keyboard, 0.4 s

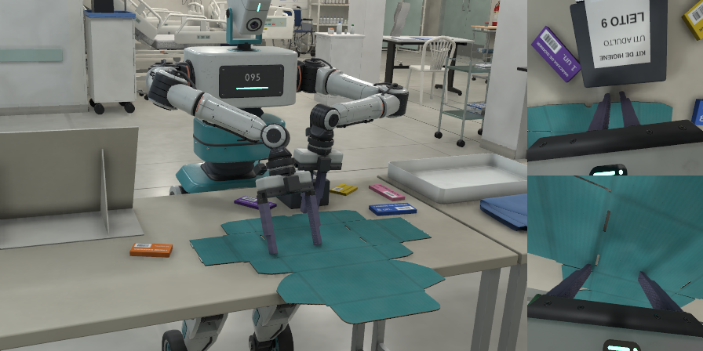R 93 589 1374, 21 91 -35, 87 0 50, 112. L 145 592 1635, -10 99 2, 91 8 40, 22. Base. Camera 607, 1 29 96, 100 -3 0

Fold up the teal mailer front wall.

L> r9 w1 k8 e8 j3
